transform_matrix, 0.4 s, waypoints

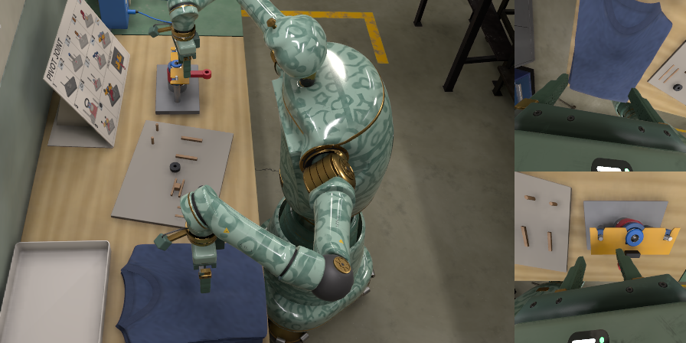R 425 -310 964, 0 -1 -100, 16 -99 1, 56. L 438 415 1024, 0 0 -100, 0 -100 0, 110. Base. Camera 500 1082 2164, -15 -62 -77, -99 15 7
right matrix: 0.986 0.164 0.002 0.425 0.164 -0.986 -0.009 -0.310 0.001 0.009 -1.000 0.964; gripper: 0.056
left matrix: 1.000 0.001 0.000 0.438 0.001 -1.000 0.000 0.415 0.000 0.000 -1.000 1.024; gripper: 0.110
base: 0.000 0.000 0.000

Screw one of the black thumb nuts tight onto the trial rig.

right matrix: 0.823 0.567 0.003 0.451 0.567 -0.823 -0.006 -0.167 0.000 0.006 -1.000 0.931
left matrix: 1.000 0.001 0.001 0.438 0.001 -1.000 0.000 0.415 0.001 0.000 -1.000 1.024
